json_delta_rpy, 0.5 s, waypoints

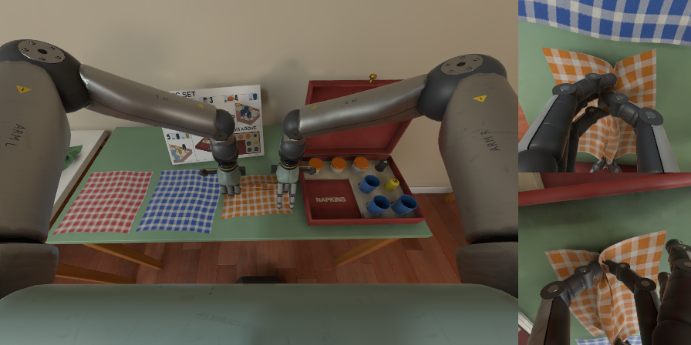R 503 -97 42, -2 0 -100, -100 1 2, 1, tips 0 -13 145, 23 80 144, 0 5 147, -23 79 145. L 485 99 56, -3 1 -100, 100 1 -3, 0, tips 0 4 142, 23 5 142, 0 -12 148, -23 4 142. Base. Head 0 54. Camera 129 0 668, 58 0 -81, 0 -100 0

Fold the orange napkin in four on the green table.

{"right": {"position": {"x": -0.8, "y": 0.6, "z": 14.5}, "rotation": {"roll": 0.0, "pitch": 0.1, "yaw": 0.0}, "thumb": {"thumb_x": 0.0, "thumb_y": 8.0, "thumb_z": -3.4}, "index": {"index_x": 0.0, "index_y": -1.9, "index_z": 0.5}, "middle": {"middle_x": 0.0, "middle_y": -14.2, "middle_z": -6.6}, "ring": {"ring_x": 0.0, "ring_y": -1.3, "ring_z": 0.2}}, "left": {"position": {"x": 0.1, "y": -0.1, "z": -0.2}, "thumb": {"thumb_x": 0.0, "thumb_y": -13.2, "thumb_z": -7.6}, "index": {"index_x": 0.0, "index_y": -0.2, "index_z": 0.0}, "middle": {"middle_x": 0.0, "middle_y": 16.8, "middle_z": -6.7}, "ring": {"ring_x": 0.0, "ring_y": 0.1, "ring_z": 0.6}}, "base": {"forward": -0.1, "left": 0.1, "turn_left": 0.0}}
